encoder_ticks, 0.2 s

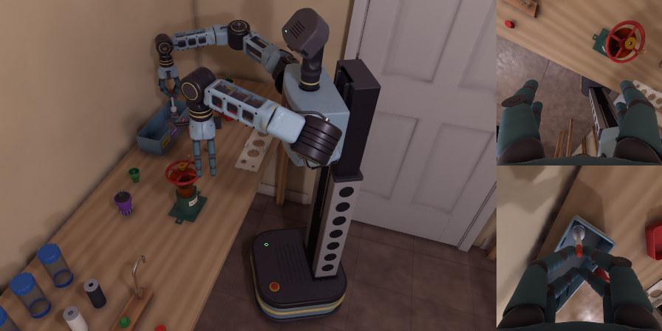R joints 114 58 -119 70 -75 87 2, 534 -433 988, -1 1 -100, -99 -11 1, 6, tips 19 -12 131, 19 11 132, -19 7 131, -19 -7 131. L joints -17 134 44 101 -45 98 -52, 403 252 1195, 0 0 -100, 0 -100 0, 112, tips 19 66 131, 19 -66 131, -19 -66 131, -19 66 131. Torso joints 679. Base. Camera 390 1068 1890, -10 -74 -67, -99 13 1
3345,2703,689,2847,1198,3033,2075,6,19,-12,131,19,11,132,-19,7,131,-19,-7,131,1850,3573,2547,3193,1535,3158,1454,112,19,66,131,19,-66,131,-19,-66,131,-19,66,131,679,0,0,2048

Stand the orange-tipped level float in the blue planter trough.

3323,2709,686,2858,1192,3004,2079,0,19,-8,130,19,7,131,-19,5,130,-19,-5,130,1850,3573,2547,3194,1535,3158,1454,112,19,66,131,19,-66,131,-19,-66,131,-19,66,131,679,0,0,2048
